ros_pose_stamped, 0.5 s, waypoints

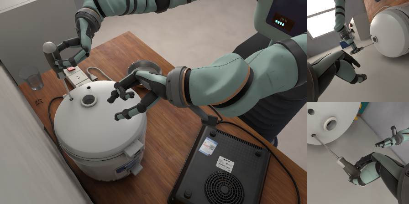R 741 -271 395, 99 -6 -9, 5 100 -2, 23, tips 13 19 105, 20 55 105, 6 55 105. L 722 -47 428, 85 -25 -47, 28 96 0, 15, tips 13 -20 104, 13 -59 105, 5 -37 62. Camera 834 185 778, -39 -45 -80, -76 65 1
right_pose: {position: {x: 0.7407, y: -0.2710, z: 0.3953}, orientation: {x: 0.012, y: 0.738, z: -0.027, w: 0.675}}
right_gripper: {position: 0.0232}
right_thumb: {thumb_x: 0.0130, thumb_y: 0.0194, thumb_z: 0.1048}
right_index: {index_x: 0.0195, index_y: 0.0554, index_z: 0.1052}
right_middle: {middle_x: 0.0057, middle_y: 0.0551, middle_z: 0.1052}
left_pose: {position: {x: 0.7222, y: -0.0467, z: 0.4275}, orientation: {x: 0.122, y: 0.848, z: -0.073, w: 0.511}}
left_gripper: {position: 0.0154}
left_thumb: {thumb_x: 0.0128, thumb_y: -0.0199, thumb_z: 0.1044}
left_index: {index_x: 0.0126, index_y: -0.0590, index_z: 0.1050}
left_middle: {middle_x: 0.0050, middle_y: -0.0368, middle_z: 0.0625}

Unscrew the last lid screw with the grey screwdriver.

right_pose: {position: {x: 0.7416, y: -0.2727, z: 0.3935}, orientation: {x: -0.098, y: 0.731, z: 0.077, w: 0.671}}
right_gripper: {position: 0.0092}
right_thumb: {thumb_x: 0.0187, thumb_y: 0.0374, thumb_z: 0.0999}
right_index: {index_x: 0.0186, index_y: 0.0453, index_z: 0.1022}
right_middle: {middle_x: 0.0055, middle_y: 0.0495, middle_z: 0.1031}
left_pose: {position: {x: 0.7239, y: -0.0465, z: 0.4268}, orientation: {x: 0.121, y: 0.847, z: -0.074, w: 0.512}}
left_gripper: {position: 0.0158}
left_thumb: {thumb_x: 0.0130, thumb_y: -0.0192, thumb_z: 0.1045}
left_index: {index_x: 0.0124, index_y: -0.0592, index_z: 0.1050}
left_middle: {middle_x: 0.0049, middle_y: -0.0362, middle_z: 0.0620}
